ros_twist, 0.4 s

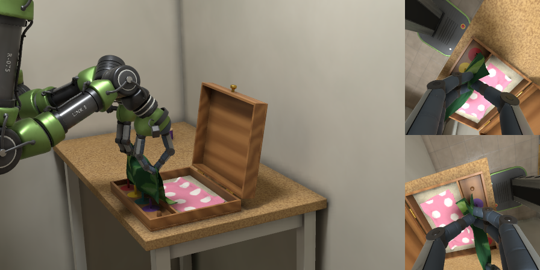R 361 -178 136, 0 1 -100, -98 19 0, 0, tips 0 -4 141, 12 7 144, -12 7 145. L 365 -18 136, 0 1 -100, 87 49 1, 0, tips 0 4 141, 12 -7 144, -12 -9 145. Base. Camera -206 -1641 674, 42 87 -28, 90 -44 -4

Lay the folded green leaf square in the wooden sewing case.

right_twist: {linear: {x: 0.147, y: -0.002, z: -0.058}, angular: {x: 0.00, y: 0.00, z: 0.00}}
right_gripper: {position: 0.000}
right_thumb: {thumb_x: 0.000, thumb_y: 0.000, thumb_z: 0.000}
right_index: {index_x: 0.000, index_y: 0.000, index_z: 0.000}
right_middle: {middle_x: 0.000, middle_y: 0.000, middle_z: 0.000}
left_twist: {linear: {x: 0.146, y: -0.002, z: -0.060}, angular: {x: 0.00, y: 0.00, z: 0.00}}
left_gripper: {position: 0.000}
left_thumb: {thumb_x: 0.000, thumb_y: 0.000, thumb_z: 0.000}
left_index: {index_x: 0.000, index_y: 0.000, index_z: 0.000}
left_middle: {middle_x: 0.000, middle_y: 0.000, middle_z: 0.000}
cmd_vel: {linear: {x: 0.000, y: 0.000}, angular: {z: 0.000}}
